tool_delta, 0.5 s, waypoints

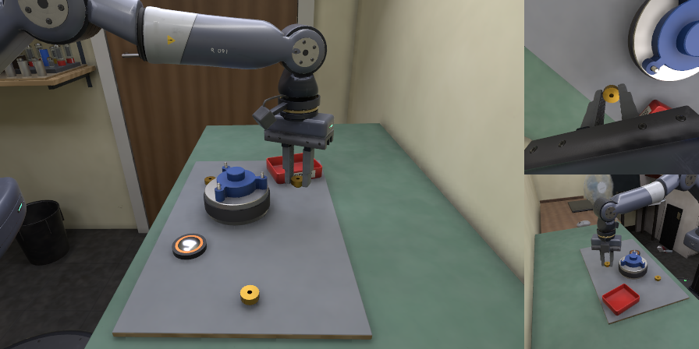R 59 286 536, 1 100 0, -88 1 47, 23. Camera 365, -1 46 89, 100 3 0

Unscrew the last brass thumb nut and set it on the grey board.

R499498542500500598489
